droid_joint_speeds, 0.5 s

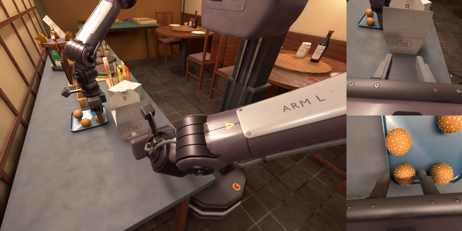R joints 78 20 -125 55 -51 11 -47, 562 -212 790, 0 -1 -100, 0 -100 1, 56. L joints 57 53 -96 89 -23 35 -144, 453 84 896, 0 -88 -47, -100 0 0, 46. Torso joints 817. Base. Camera 544 431 1237, -39 -69 -61, -88 48 2

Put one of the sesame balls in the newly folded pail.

[-0.01, -0.01, 0.00, -0.02, 0.00, 0.01, 0.00, 0.52, 0.00, 0.00, 0.00, 0.00, 0.00, 0.00, 0.00, 0.58, 0.000, 0.000, 0.000, 0.000]
